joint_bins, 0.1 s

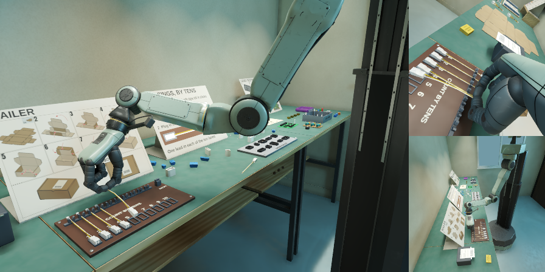R joints 17 21 81 34 -86 -56, 646 -42 829, -5 6 -100, 73 68 0, 0, tips 24 49 129, 27 63 130, 8 54 76, -13 52 68. Torso joints 674. Base. Camera 427 632 1157, -7 -96 -26, -100 8 -2

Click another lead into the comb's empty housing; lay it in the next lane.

128 129 127 128 128 128 0 128 128 128 128 128 128 128 128 128 128 128 128 128 128 128 128
